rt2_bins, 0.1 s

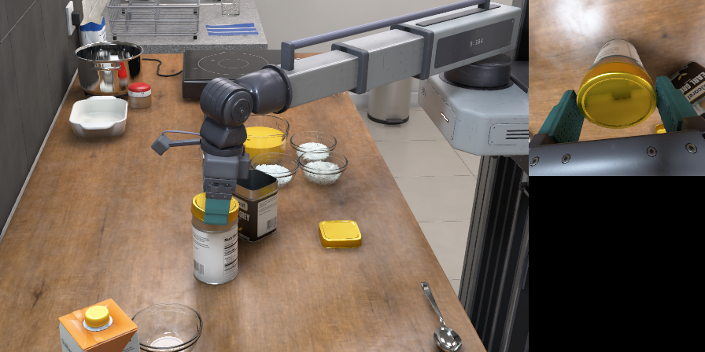R 642 422 140, 11 0 -99, 0 -100 0, 83. Camera 665 1523 738, -9 -89 -44, -100 9 2

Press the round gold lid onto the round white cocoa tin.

0 129 128 128 128 135 128 57
